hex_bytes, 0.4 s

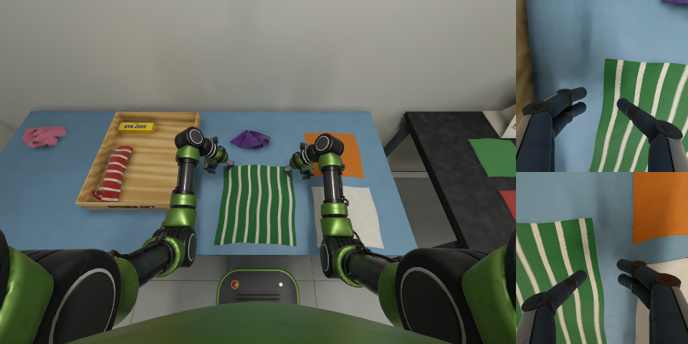R 168 805 444, 1 100 7, 100 -1 -3, 42, tips 0 -30 145, 12 29 147, -12 29 146. L -162 803 471, -1 100 7, 100 1 3, 42, tips 0 30 145, 12 -29 146, -12 -29 146. Base. Head 0 60. Camera 880, 0 87 49, 100 0 0

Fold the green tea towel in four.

A3570B8CA7E97657C3AD98008008008008008008007F38009358A08E38187447CDB2D8007E97FD80081080280080F803800800800800800
